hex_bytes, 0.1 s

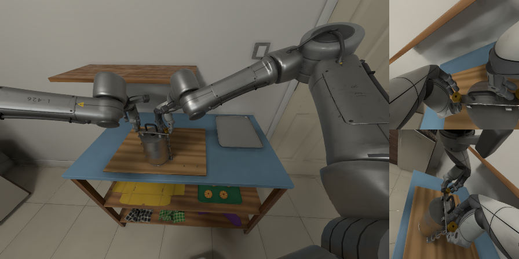R -120 342 439, 1 100 0, -78 1 62, 27, tips 15 29 134, 26 72 136, 6 72 135, -11 44 68. L -255 340 457, 1 100 0, 37 0 -93, 26, tips 15 -30 134, 26 -72 135, 7 -72 135, -11 -44 70. Base. Head -14 38. Camera 553, 0 62 79, 100 0 0

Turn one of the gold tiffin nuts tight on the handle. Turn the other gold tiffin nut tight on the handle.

7FA7FB8027ED8017CEBD880080080080080080080D7F97FD8008008008047FC7FF8028057ABBFE800800800800800800800800800800800800800800800800800
